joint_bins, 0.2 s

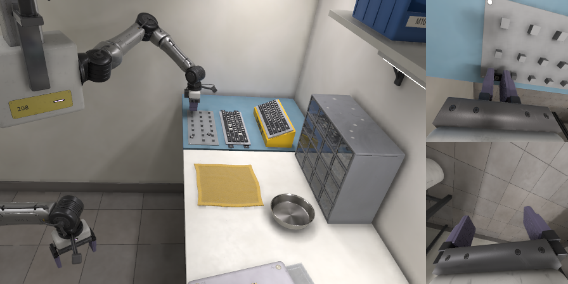R joints 51 17 -59 81 51 -98 51, 560 -84 695, 0 0 -100, 0 -100 0, 94. L joints 69 128 -101 111 93 -60 38, 101 671 789, 0 0 -100, 84 -54 0, 15. Torso joints 198. Camera 1301 -225 1591, -63 55 -55, 61 79 9

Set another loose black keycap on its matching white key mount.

128 128 128 128 128 128 128 255 126 113 138 115 133 121 130 0 128
